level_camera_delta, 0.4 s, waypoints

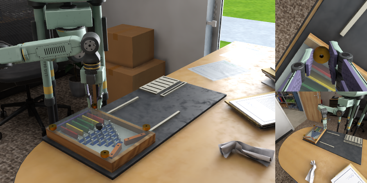R -178 588 1182, 0 100 0, 100 0 -7, 25. Base. Camera 668, -1 42 91, 100 1 0

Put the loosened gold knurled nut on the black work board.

R500498500500396500494 B500500500
